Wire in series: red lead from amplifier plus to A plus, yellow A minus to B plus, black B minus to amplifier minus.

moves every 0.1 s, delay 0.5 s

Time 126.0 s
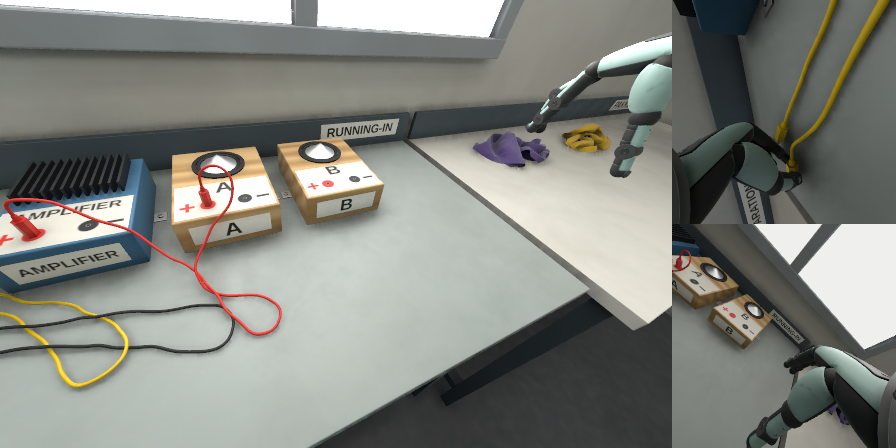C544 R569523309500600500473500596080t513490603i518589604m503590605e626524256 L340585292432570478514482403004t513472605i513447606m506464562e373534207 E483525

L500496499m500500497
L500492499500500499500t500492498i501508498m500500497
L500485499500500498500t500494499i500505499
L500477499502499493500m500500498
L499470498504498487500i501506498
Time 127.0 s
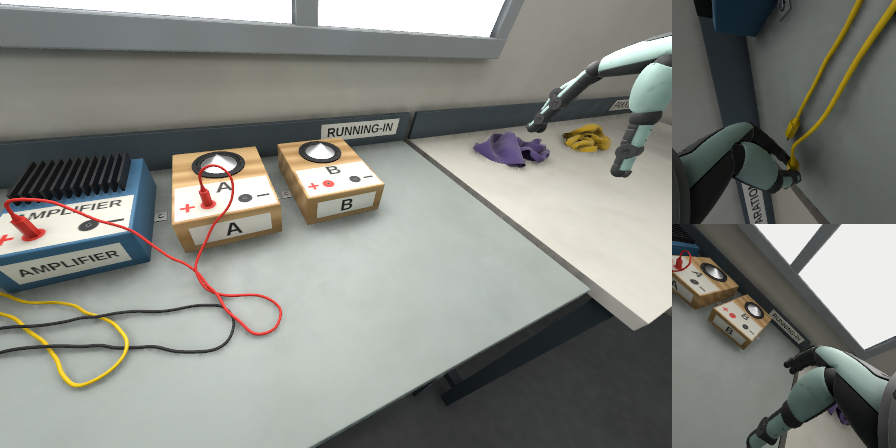C544 R569523309500600500473500596080t513490603i518589604m503590605e626524256 L340578292438575478513483402002t513471605i513449606m506463557e373531205 E483525

L500499499500500500500
hold
hold
L510485502501500497500t500492498i501508498
L520470505502499494500t501491498m500500499
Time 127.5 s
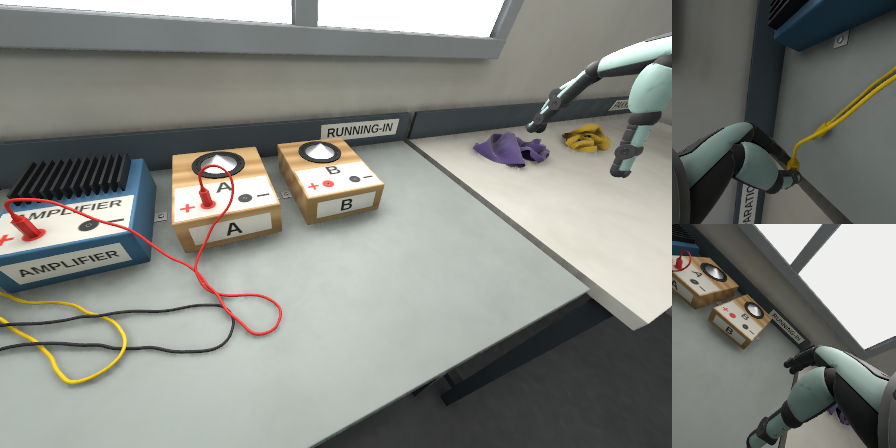C544 R569523309500600500473500596080t513490603i518589604m503590605e626524256 L340567292456588481513485402002t513471605i513449606m506463556e373529205 E483525

L527461508502499492500t501491497i502509497m500499498
L532458510503499490500e506487515
L536460511503498488500e507486517
L539464512503498488500t500495499i500505499m500500499e507489519
L542469513503499488500t500495499i500505499m500500499e507492519
L536479510502500491500t499501502i499499502m500501508
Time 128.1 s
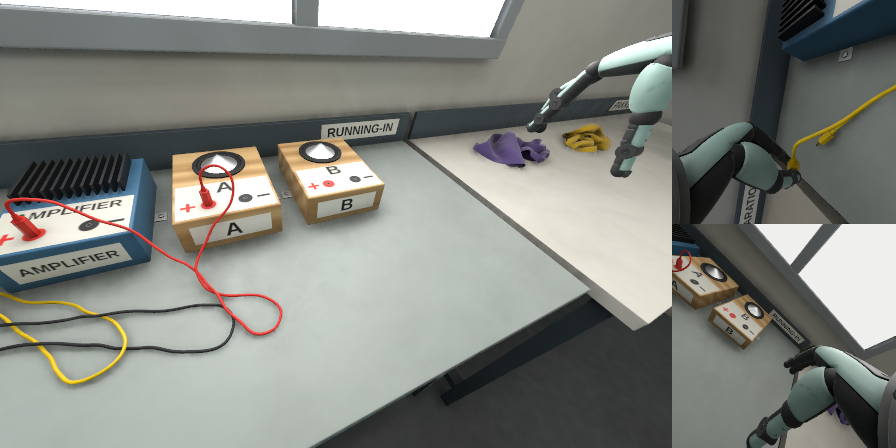C544 R569523309500600500473500596080t513490603i518589604m503590605e626524256 L345559294462591482513486402002t513471605i513449606m506463556e374527208 E483525

L518490504501500496500t499499501i500501501
Lt499498501i500502501
Lt500496499i501505499
L500498499t501491496i502510496m500500499
L504491502t501495497i501506497
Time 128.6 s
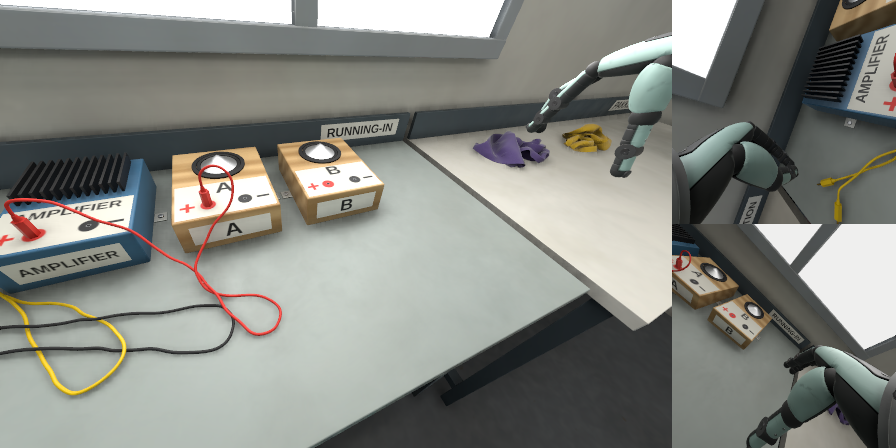C544 R569523309500600500473500596080t513490603i518589604m503590605e626524256 L366541301482597487512489401000t514465603i514456604m506463554e378521216 E483525

L508483505t500505500i499494500m500500499
L508484504t500515500i498484500m500500501
L504492501t500517501i499483501
Li499487500
Lt500507500
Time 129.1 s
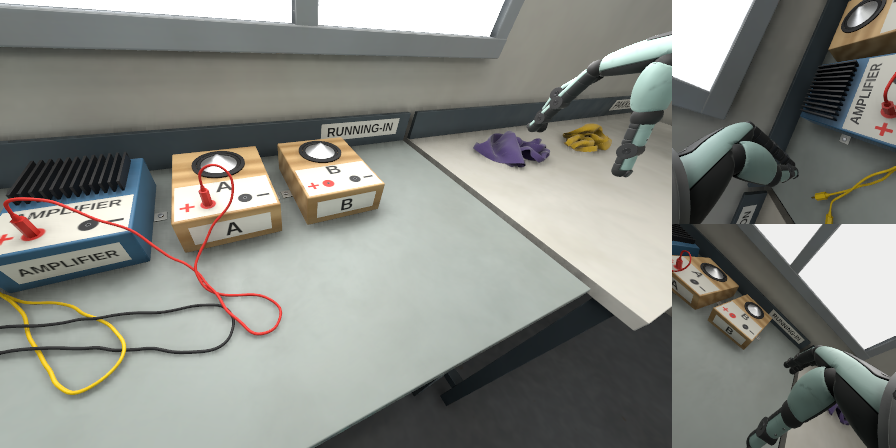C544 R569523309500600500473500596080t513490603i518589604m503590605e626524256 L369539302484598487512489401000t513465604i514457605m506464562e378520217 E483525

hold
hold
L490499494500496505500
L478501488500493509500
L471506485500490512500
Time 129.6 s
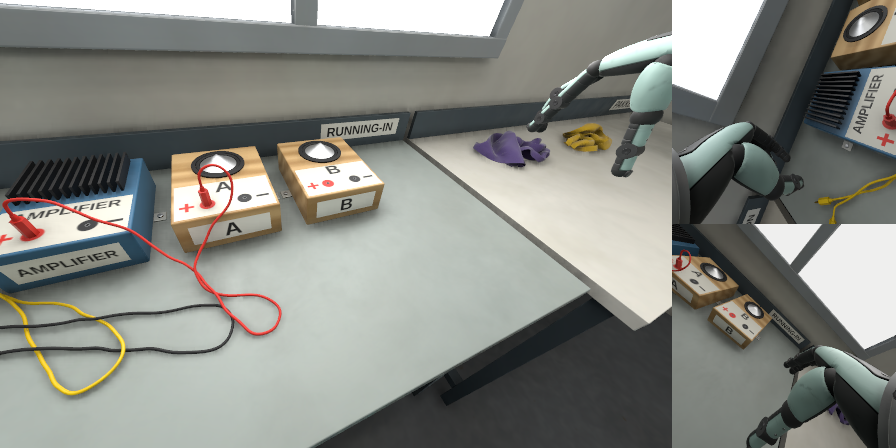C544 R569523309500600500473500596080t513490603i518589604m503590605e626524256 L371534303484598487512489401016t513481605i513440605m506464562e379519219 E483525

L470511485499489514500
L473517486498489515500
L476523488498488514500
L481528490497488514500
L485531492496488514500
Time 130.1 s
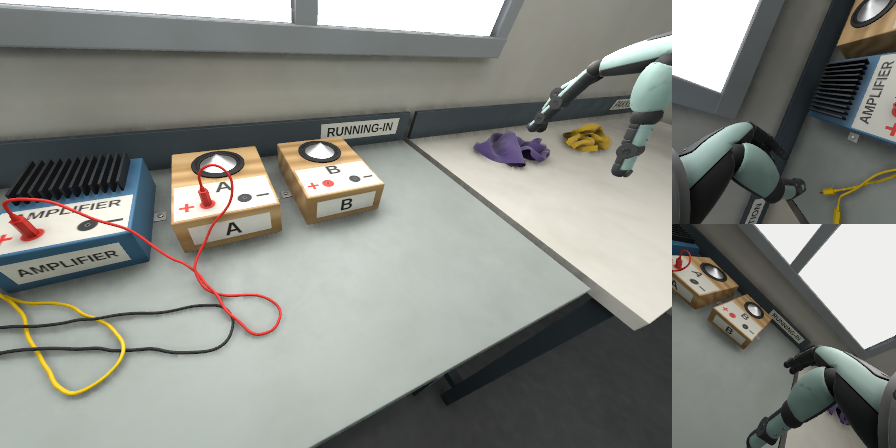C544 R569523309500600500473500596080t513490603i518589604m503590605e626524256 L365535300476596486520491403018t513482604i513439605m506464562e378520215 E483525

L488534494496488514500
L491535496496488514500
L493535497495489512500
L495533498495490510500
L496529497496493507500
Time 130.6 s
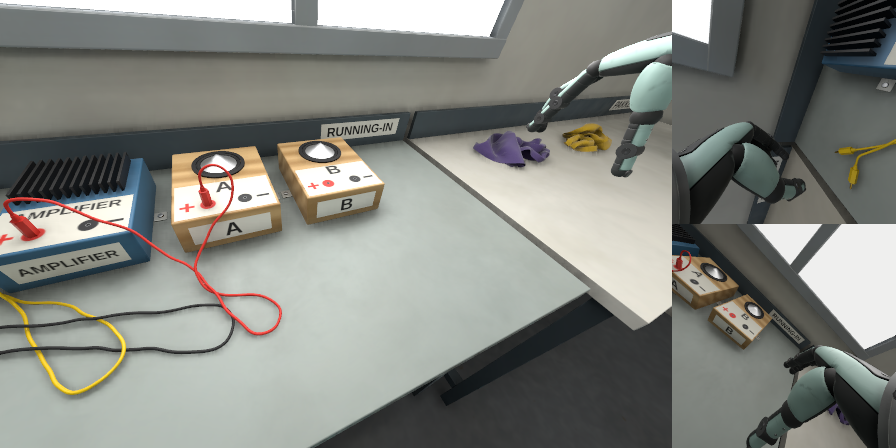C544 R569523309500600500473500596080t513490603i518589604m503590605e626524256 L351548294456586474543495410018t513482604i513439605m506464562e376524212 E483525

L497524497e501505509
L499515498e501502505
L500504498
hold
hold
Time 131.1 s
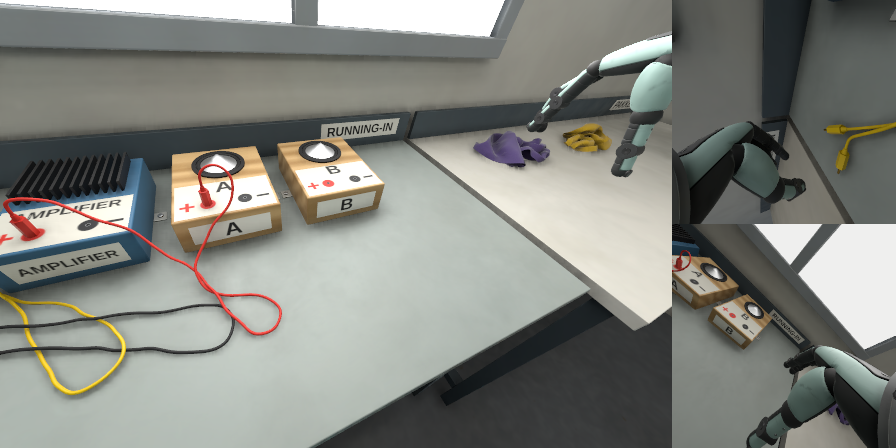C544 R569523309500600500473500596080t513490603i518589604m503590605e626524256 L346566292445572457562500421018t513482604i513439605m506464562e376530218 E483525

L499511498t500498500i500502500
L499523497t500495500i500504500
L499524497t500499500i500502500
L500519497501501500500t500496500i500503500
L501513498t500501500i500499500
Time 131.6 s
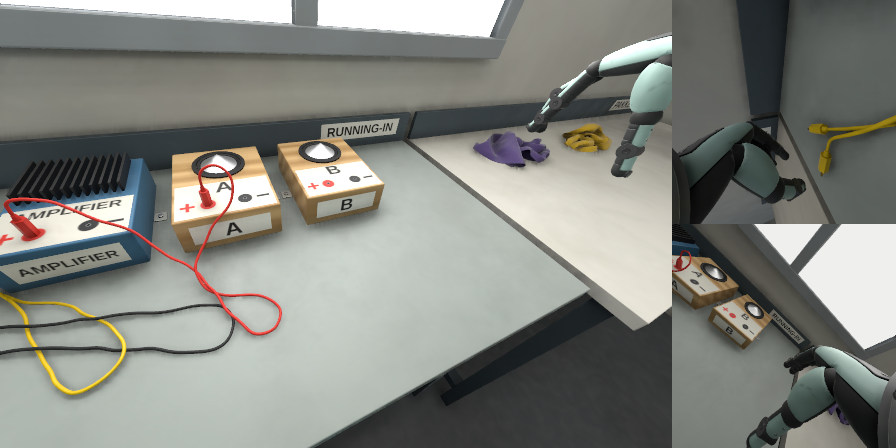C544 R569523309500600500473500596080t513490603i518589604m503590605e626524256 L345572291445571456562500422018t513482604i513439605m506464562e376530218 E483525

L500508498
L500505499
L500503499
L500502499
L500501499t501501500
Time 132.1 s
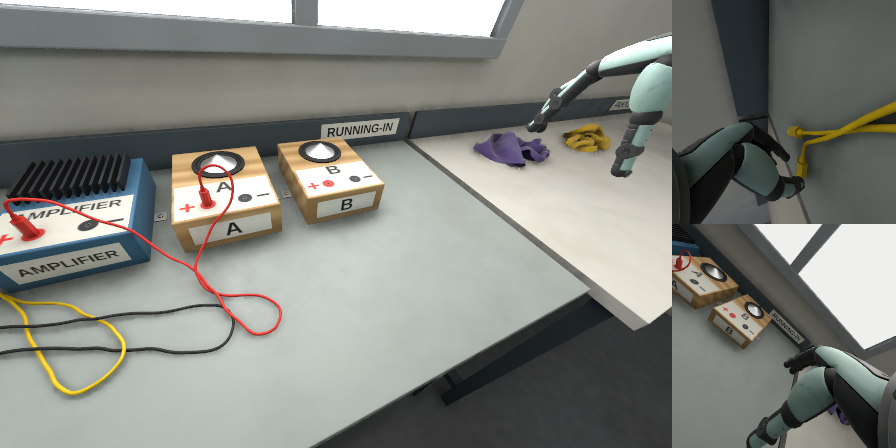C544 R569523309500600500473500596080t513490603i518589604m503590605e626524256 L345583290444571456562500421013t513479604i513442605m506464562e375534218 E483525

hold
Lt501498500i500503500
Lt501496500i500505500
hold
Lt502496500i501506500
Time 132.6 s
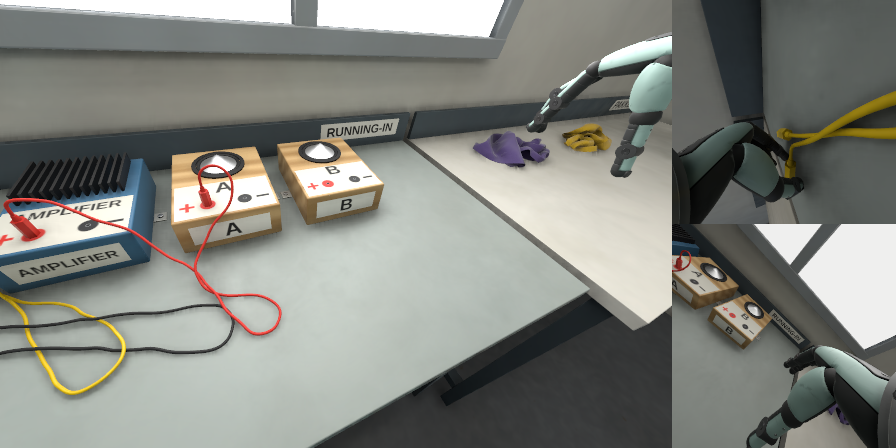C544 R569523309500600500473500596080t513490603i518589604m503590605e625524256 L344586291444571457562501421015t512480604i512441605m506464562e375535219 E483525

Lt501496500i501507500
hold
Lt501496500i501508499
Lt501496500i501510499
hold
Lt500496500i501509499
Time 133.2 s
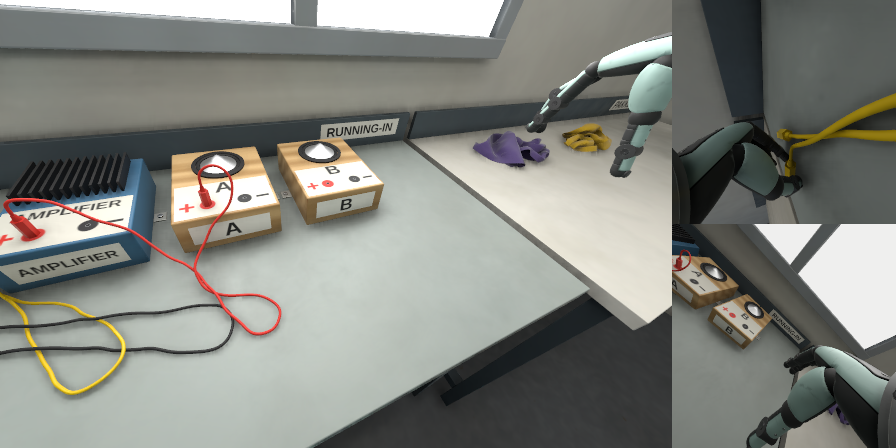C544 R569523309500600500473500596080t513490603i518589604m503590605e626524256 L344586291444571457562501421011t512477604i512442606m506464562e375535219 E483525

Lt500496500i501510499
Lt501500500i501510498
Lt501498499i502509497
Lt501493498i502512496m500500498
Lt501492497m500500497
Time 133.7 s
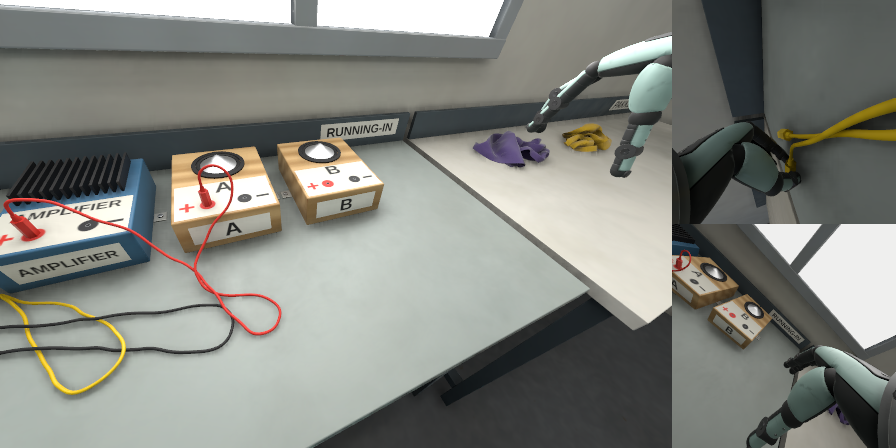C544 R569523309500600500473500596080t513490603i518589604m503590605e626524256 L344585291444571457562501421004t512472604i513447607m506464562e375535219 E483525

L500500498t501491498
L500497498m500500497
L500491498500500498500t501493498i502512496m500500497
L500482498502501496500t501494498i502510497
L500473498506503492500t500496499i501507498m500500497
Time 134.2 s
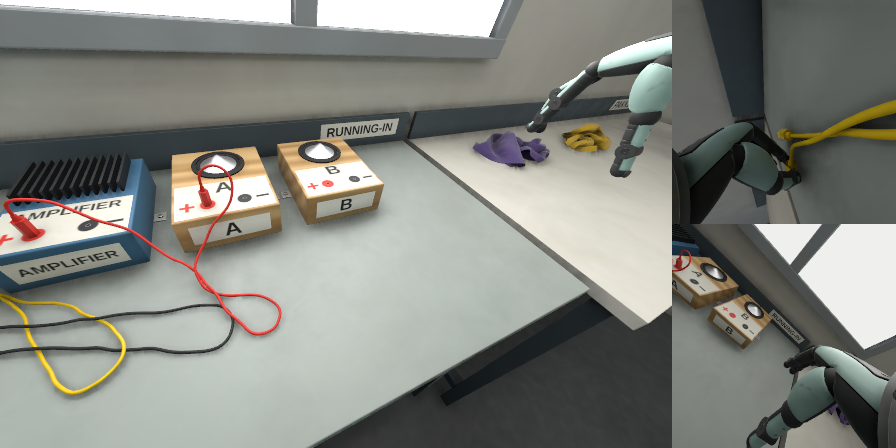C544 R569523309500600500473500596080t513490603i518589604m503590605e626524256 L344585291444571457562501421002t513471604i513450606m506463561e375535219 E483525

L500467497509505488500m500500499
L499467497510506486500t500494498
L499471498509506487500
L499482499506503492500
hold
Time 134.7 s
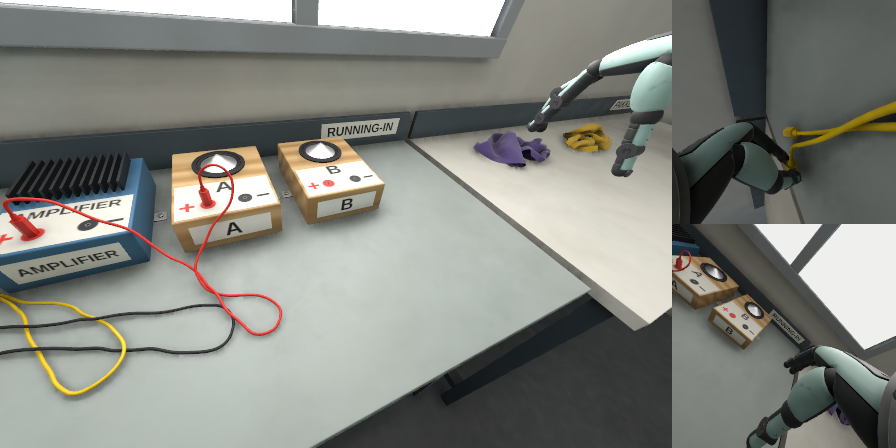C544 R569523309500600500473500596080t513490603i518589604m503590605e626524255 L345581290447574459561500421002t513472605i513451606m506463557e375532215 E483525

hold
L501499499500500500500
L502496499t501492498m500500501
L508484501502501497500t501490497i501508497m499500500
L516471504504502494500m500499499
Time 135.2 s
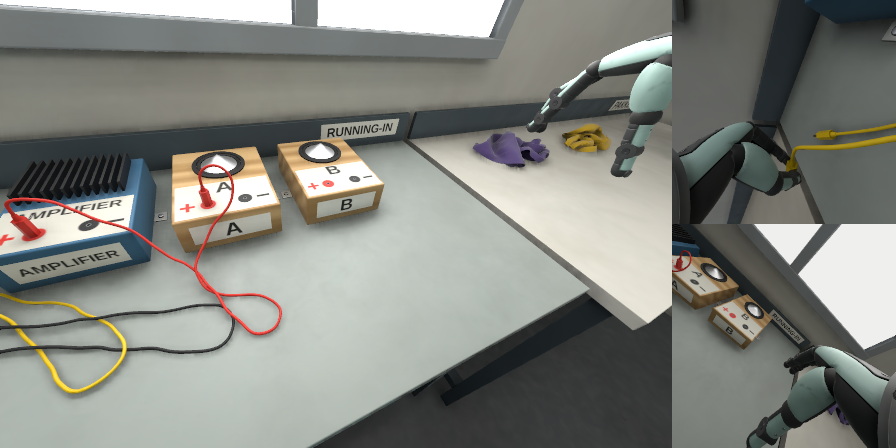C544 R569523309500600500473500596080t513490603i518589604m503590605e626524256 L344568290460588475554500416003t513473605i513451606m506463556e374528207 E483525

L524462506505504491500m500500498
L529457508506504490500m500500498
L533458510507504489500t501490497i501510497m500500498
L536463512506505488500i501509498e505490511
L540469513506505488500t501489497i502510497e506489513
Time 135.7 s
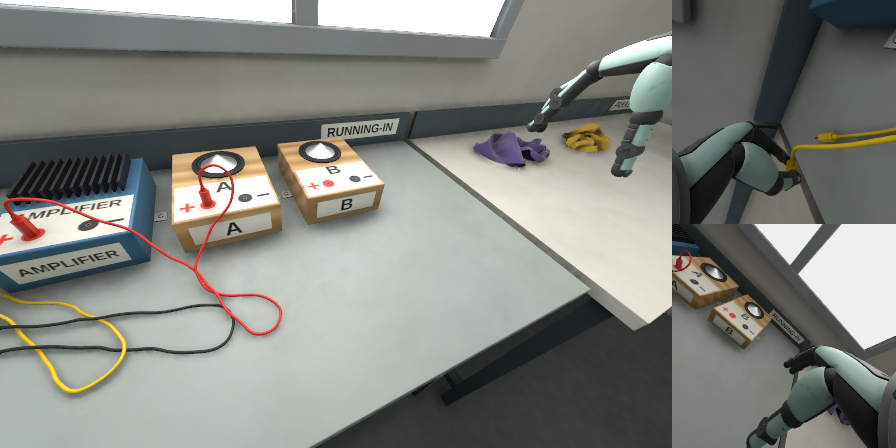C544 R569523309500600500473500596080t513490603i518589604m503590605e626524256 L347564291463590477553500415002t513472604i513451606m505463557e374526206 E483525

L543474514506504488500t501487496i502512496m500499499
L546480515506504487500t501486496i502514495
L548486515506504487500t501488496i502512496
L548493515506504488500t502486495i503514495
L548497516505505488500t502485494i503516494
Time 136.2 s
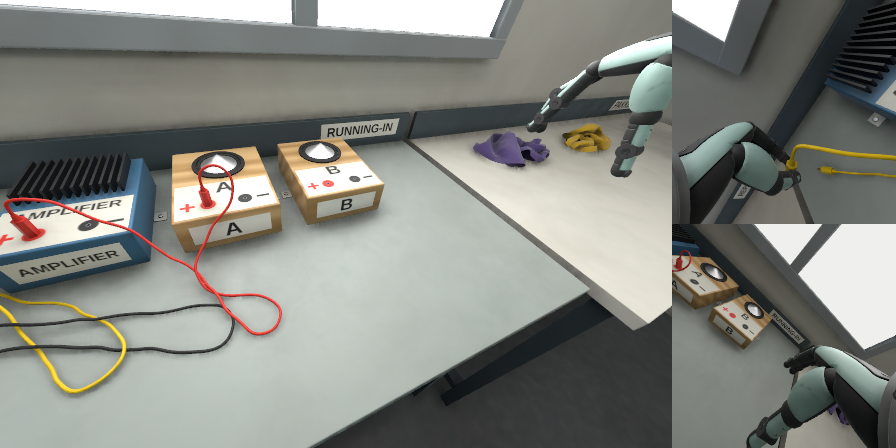C544 R569523309500600500473500596080t513490603i518589604m503590605e626524256 L365543297481598490546500411002t513472604i513451606m506463554e377521210 E483525

L549498516505505487500t502483494i502517493
L550498516505504487500i502518493
L549499516505505487500t502483494
L549499516505505487500
L549500516505504487500
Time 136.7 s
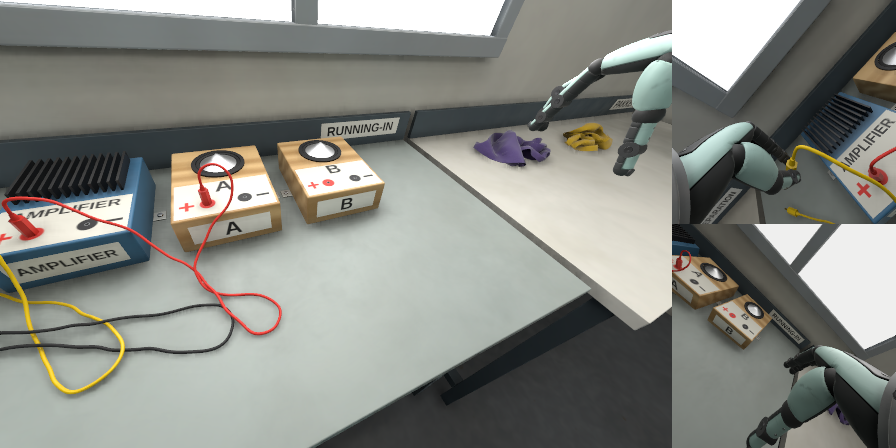C544 R569523309500600500473500596080t513490603i518589604m503590605e626524256 L391536306503600502539500408002t513471604i514451606m506462553e379519218 E483525

L549500516504504486500
L548499517504505486500t506484494i498518492e511504523
L548500517504505487500e512504523
L549503516504504487500t508484494i497518492
L548508516504504486500i494518492
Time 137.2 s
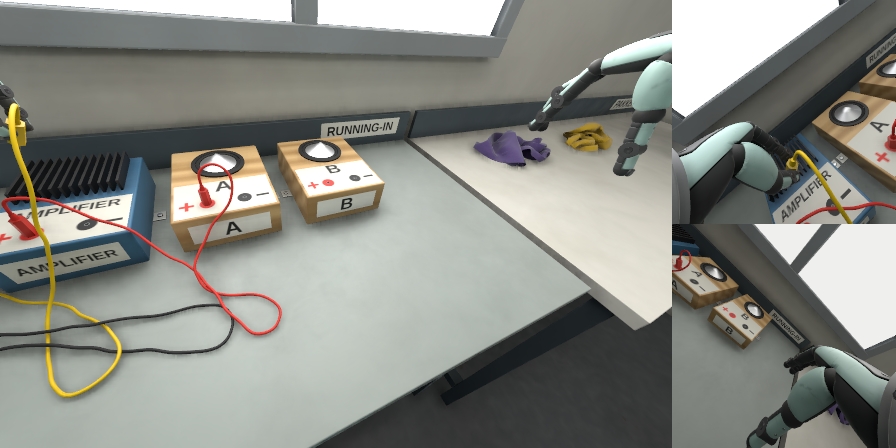C544 R569523309500600500473500596080t513490603i518589604m503590605e626524255 L419536316527596509531500405001t511470604i518451607m506462553e383519228 E483525

L545515516504504486500t510485494i494518491
L541523514503504487500i497519492
L531531510503504488500i500518492
L520535507503504490500i501517493
L511531503502502493500
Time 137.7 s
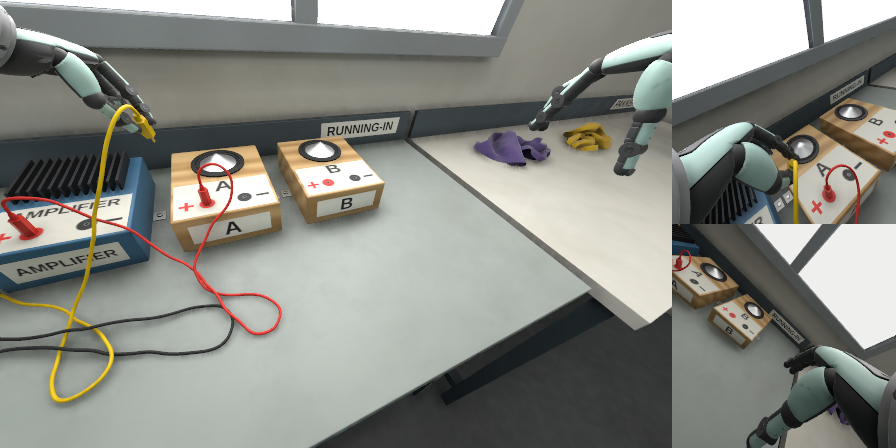C544 R569523309500600500473500596080t513490603i518589604m503590605e626524255 L447537326551585511523499403000t510469604i521453606m506462553e389523241 E483525

L505524501t499488496i501512496m500500499
L502513500500500499500t496492498i500508497
L501504499
Lt496492498i501511497m500501501
L499499498
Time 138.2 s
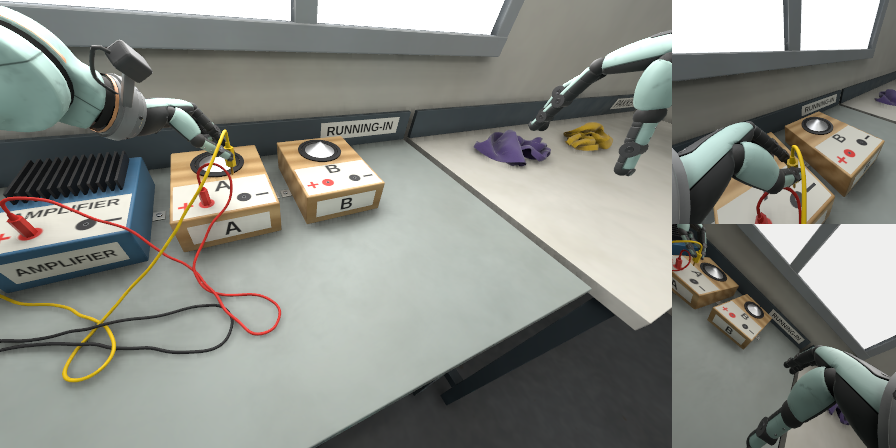C544 R569523309500600500473500596080t513490603i518589604m503590605e626524255 L466552332568572510515500401002t518471604i514452606m506462553e392536248 E483525

hold
hold
hold
hold
L499498499
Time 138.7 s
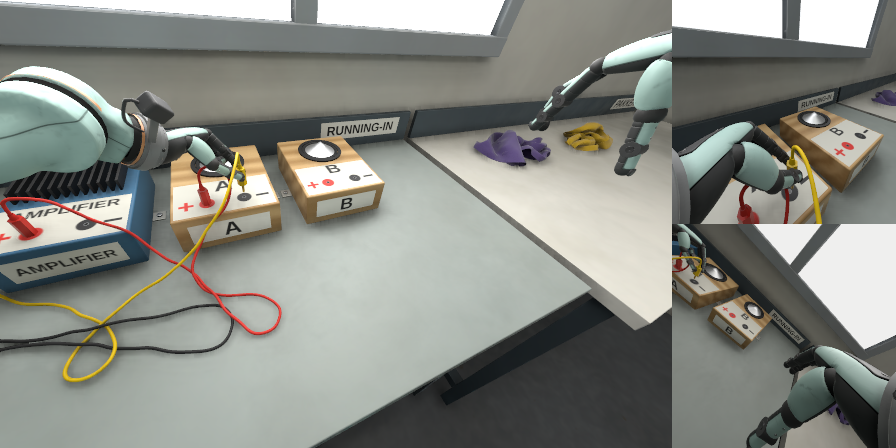C544 R569523309500600500473500596080t513490603i518589604m503590605e626524255 L467557333570571511515500401003t514472605i513451606m506462553e392538248 E483525

hold
L499498498
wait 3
L500502499
L500505500
L500505500
